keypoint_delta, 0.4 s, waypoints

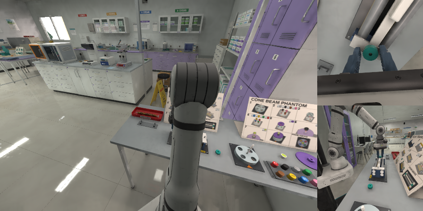R 108 546 526, -1 100 0, 32 1 -95, 35. Base. Camera 638, 0 55 83, 100 0 0

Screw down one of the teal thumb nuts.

R500500500480499465522499534 B500500500
